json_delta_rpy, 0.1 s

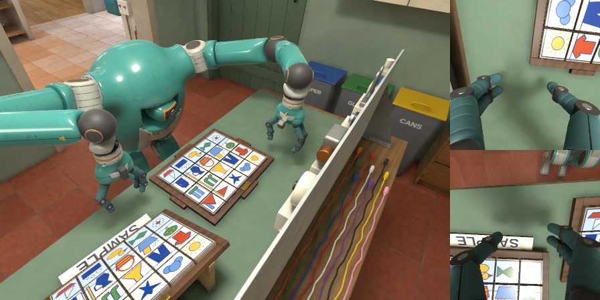R 421 -301 87, 0 0 -100, -14 99 0, 73, tips 0 -46 146, 12 44 147, -12 45 147. L 580 184 90, -2 0 -100, -98 -19 2, 74, tips 0 46 146, 12 -45 147, -12 -45 147. Base. Camera 907 -423 657, -51 52 -68, 70 71 2

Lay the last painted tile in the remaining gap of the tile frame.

{"right": {"grip": 0.59}, "left": {"position": {"x": 1.7, "y": 14.5, "z": 0.1}, "rotation": {"roll": 0.2, "pitch": -0.2, "yaw": 0.5}, "grip": 0.59}}
